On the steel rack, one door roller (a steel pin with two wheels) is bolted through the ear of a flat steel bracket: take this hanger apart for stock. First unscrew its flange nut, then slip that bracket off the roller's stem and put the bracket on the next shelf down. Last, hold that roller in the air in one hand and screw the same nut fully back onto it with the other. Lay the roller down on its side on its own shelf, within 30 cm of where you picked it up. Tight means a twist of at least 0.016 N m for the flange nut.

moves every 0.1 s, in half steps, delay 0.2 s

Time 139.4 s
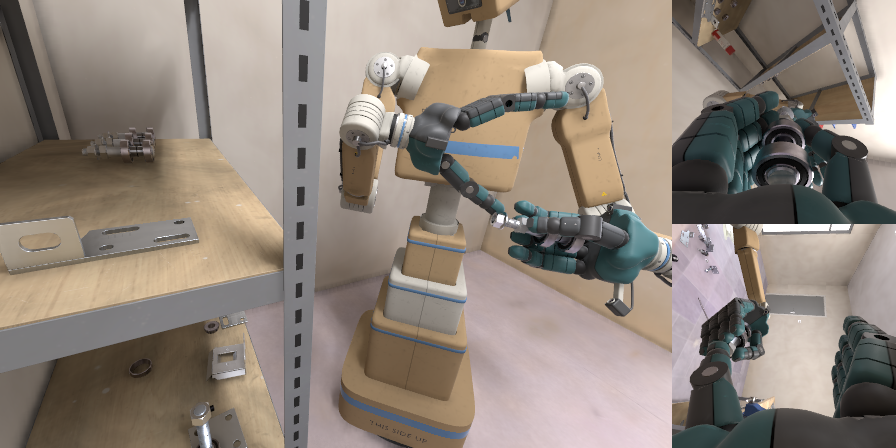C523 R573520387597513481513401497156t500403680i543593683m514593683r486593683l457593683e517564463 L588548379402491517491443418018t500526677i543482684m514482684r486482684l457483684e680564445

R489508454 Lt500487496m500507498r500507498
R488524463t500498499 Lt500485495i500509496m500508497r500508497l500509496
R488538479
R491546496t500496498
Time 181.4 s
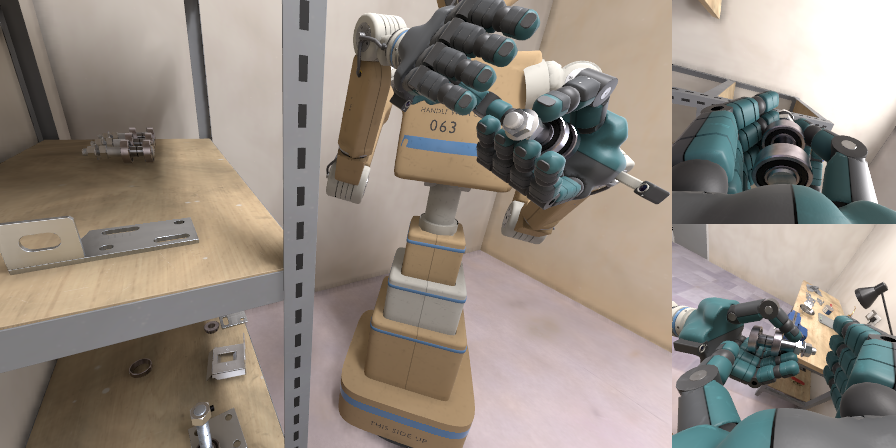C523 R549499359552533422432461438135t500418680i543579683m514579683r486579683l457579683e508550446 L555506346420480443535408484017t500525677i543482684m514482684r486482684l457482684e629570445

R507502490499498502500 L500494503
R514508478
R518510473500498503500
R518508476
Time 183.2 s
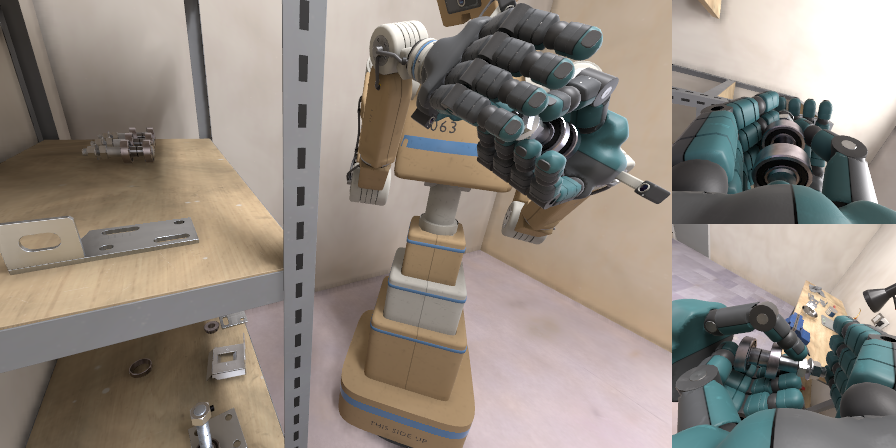C523 R556505347553534423433460437135t500418680i543579683m514579683r486579683l457579683e522550443 L555506346420480443535408484017t500525677i543482684m514482684r486482684l457482684e629570445

R504496508i500494500m500494500r500494500l500494500
Ri500494500m500494500r500494500l500494500
Ri500494500m500494500r500494500l500494500
Ri500494500m500494500r500494500l500500501
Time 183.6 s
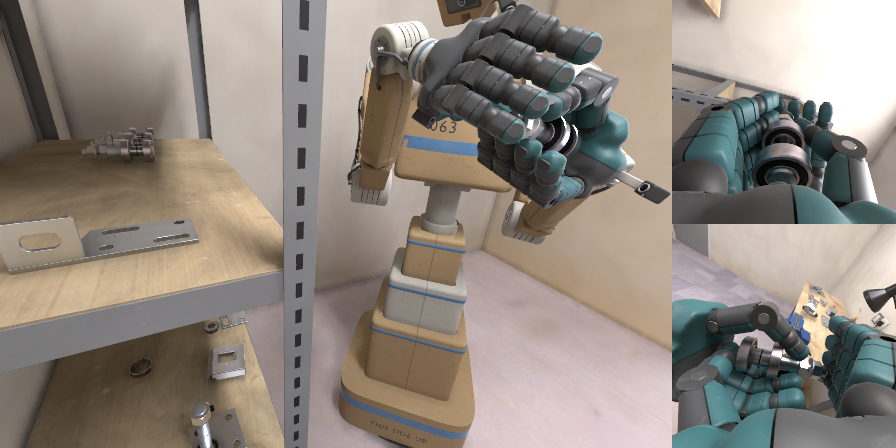C523 R556505348553534422433460437127t500419681i543571683m514571683r486571683l457571683e522550443 L555506346420480443535408484017t500525677i543482684m514482684r486482684l457482684e629570445

Ri500494501m500494501r500499501
R504496505i500494501m500494501
Rl500502500
Ri500495500m500495500
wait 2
Lt500493498i500505498m500505498r500504499l500505498
Rt500504501i500498500m500498500r500498500l500498500 Lt500501500i500501500m500501500r500501500l500501500
Rt500513502i500495500m500495500r500495500l500495500 Li500499500m500499500r500499500l500499500
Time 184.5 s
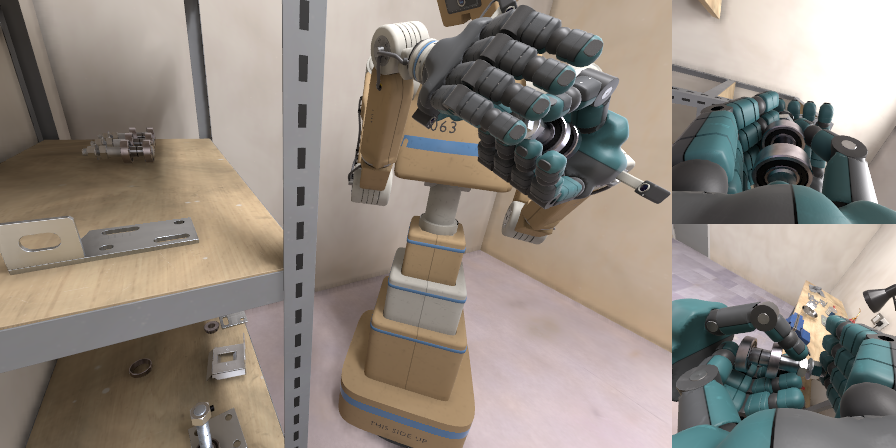C523 R556505348553534422433460437124t500419681i543568684m514568684r486568684l457568684e522550443 L555506346420480443535408484017t500525677i543482684m514482684r486482684l457482684e629570445

Rt500522503i500491501m500491501r500491501l500491501 Lt500502500i500498500m500498500r500498500l500499500
Rt500524503i500490501m500490501r500490501l500490501 Lt500502500i500498500m500498500r500498500l500498500
Rt500523502i500489501m500489501r500488501l500488501 Lt500503500i500498499m500498499r500498499l500498499
Lt500512501i500489499m500487499r500488499l500489499
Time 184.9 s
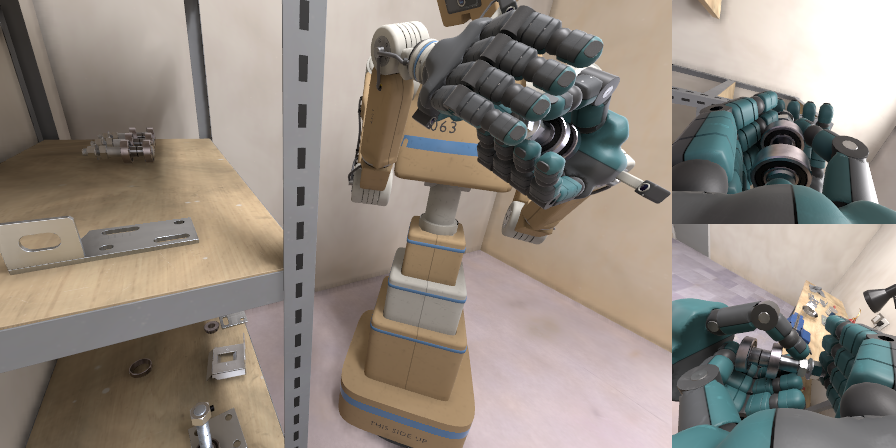C523 R556505348553534423434460437120t500422681i543568683m514568683r486568683l457568683e523550443 L555505346420480443535408484021t500527677i543480684m514480684r486480684l457480684e629570445

Lt500518502i500485499m500486498r500485499l500485499
Lt500522503i500479500m500477499r500479500l500479500
Lt500518502i500484500m500482500r500484500l500484500
Lt500511501m500489500
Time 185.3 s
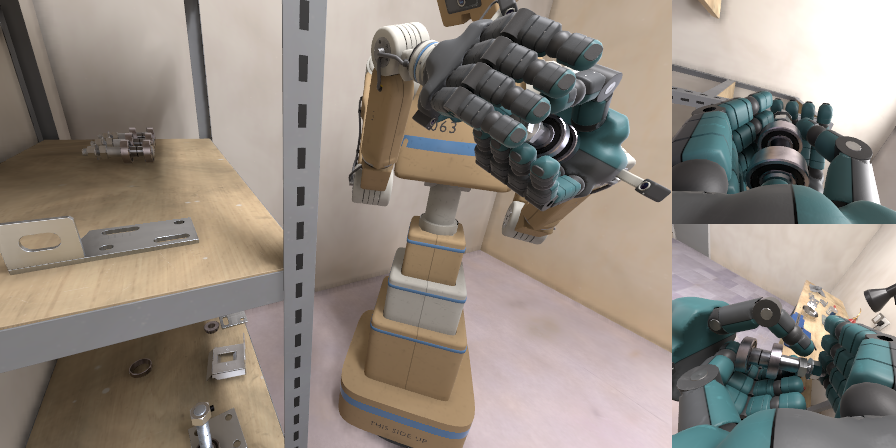C523 R557505348553534423433460437118t500423681i543567684m514567684r486567684l457567684e523551443 L555505346420481443534408484038t500534678i543471683m514471683r486471683l457471683e628569445

Lt500505500
Lt500500501
Lt500499500m500499500
hold
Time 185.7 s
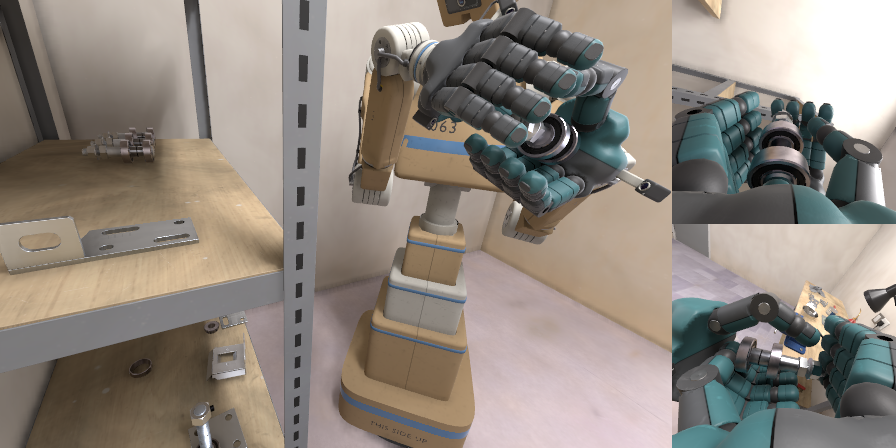C523 R557505348553534422433460437118t500423681i543567684m514567684r486567684l457567684e523551443 L555505346420481443534407484069t500550680i543455683m514455683r486455683l457455683e629569445

Lt500499500
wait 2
L521502518t500505500i500495500m500495500r500495500l500495500
L542508534
L554510541
L556508539
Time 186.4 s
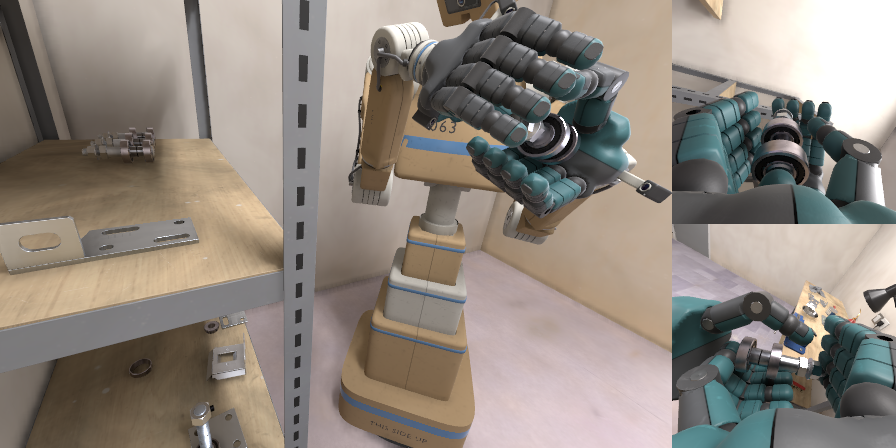C523 R556505348553534423433460437118t500423681i543567684m514567684r486567684l457567684e523551443 L558506348420481443534407483071t500550680i543453683m514453683r486453683l457453683e630570446

L558512533t500501500
L562516524
L564520515498500499500
L562520507
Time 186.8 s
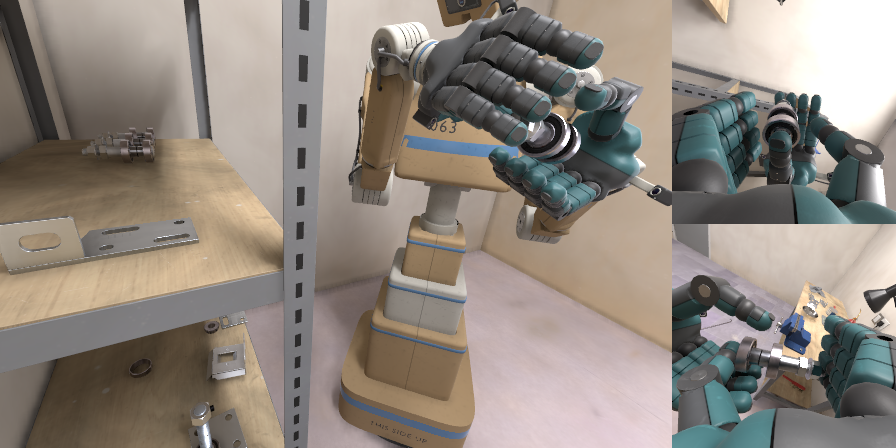C523 R557505348553534423433460437118t500423681i543567684m514567684r486567684l457567684e523551443 L570509355420481443534407483077t500553680i543450683m514450683r486450683l457450683e643573453

L559518504498500499500
L552516504
L529508504
hold
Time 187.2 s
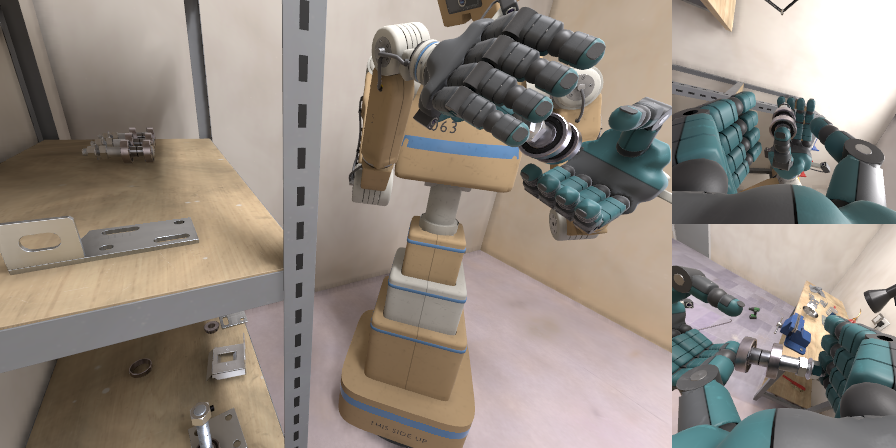C523 R557505348553534423434460437118t500423681i543567684m514567684r486567684l457567684e523551443 L584514357420482443533407483077t500553680i543450683m514450683r486450683l457450683e668571455

L496496502
hold
R495494506500502500500
R473488520504508501500
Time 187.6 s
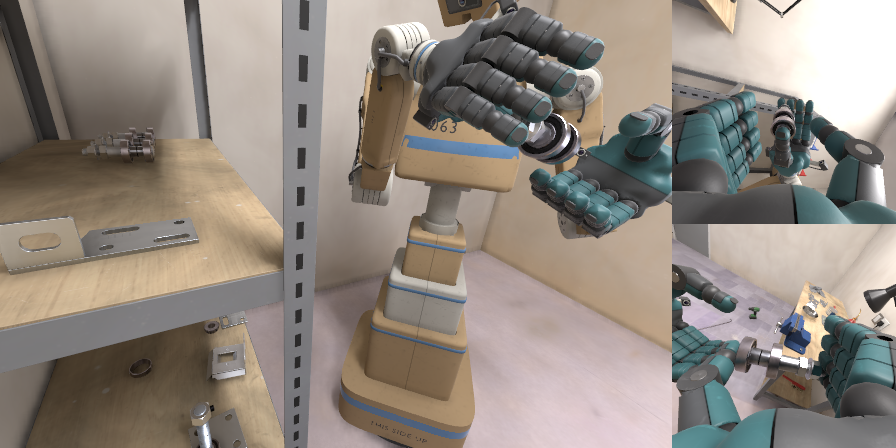C523 R557505348553534422433460437118t500423681i543567684m514567684r486567684l457567684e522551443 L586515357420482443533407484077t500553680i543450683m514450683r486450683l457450683e674569456

R446482535507516500500
R428482543510522500500
R421484548512526501500
R421488548513528500500
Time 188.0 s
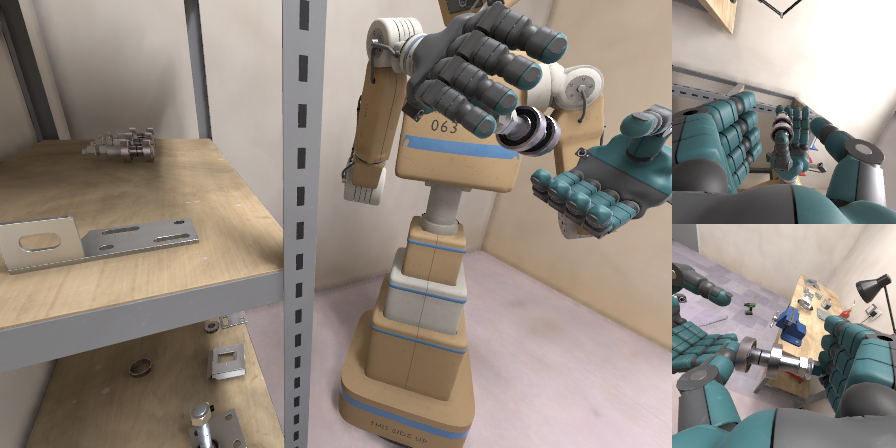C523 R549503353547537419428462441118t500423681i543567684m514566684r486566684l457567684e518550444 L586515357420481443533407484077t500553680i543450683m514450683r486450683l457450683e674569456

R422492547513528500500
R423498542514530501500
R420502540514532501500
R416506535514534498500
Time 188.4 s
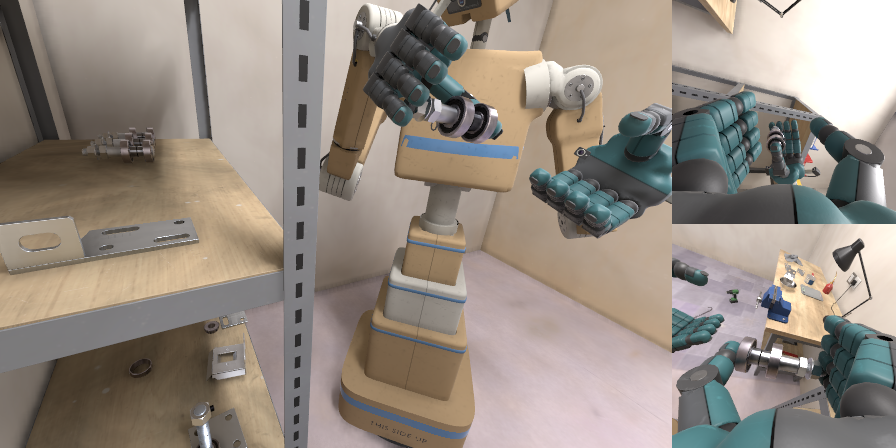C523 R532502362529544415417467454118t500423681i543567684m514566684r486566684l457567684e503548446 L586515357420482443533407484077t500553680i543450683m514450683r486450683l457450683e674569456

R416508529512534497500
R413508522512534497500
R412510517512536497500
R411510508512536497500
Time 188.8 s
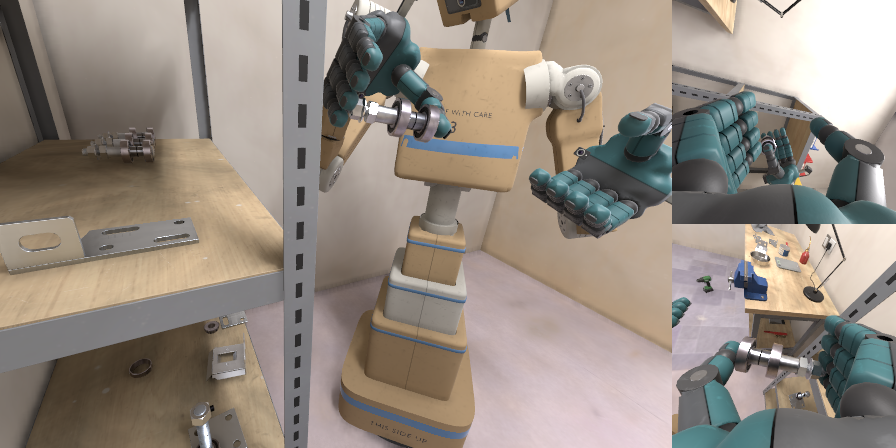C523 R514504369509552415408472473118t500423681i543567684m514566684r486566684l457567684e489544450 L586515357420482443533407484077t500553680i543450683m514450683r486450683l457450683e674569456

R415510504511534496500
R414508498511534496500
R412508494509534494500
R414506491508532496500
